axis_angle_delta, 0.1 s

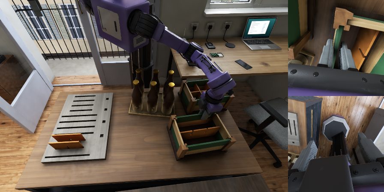R 401 -240 412, 0 0 -100, -35 -94 0, 94. L 144 694 104, 0 0 -100, 60 80 0, 17. Base. Camera 611 753 669, -48 -46 -75, -70 72 0

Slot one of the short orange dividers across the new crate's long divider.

right position: 0.0 0.0 0.0
left position: 0.0 0.0 1.1
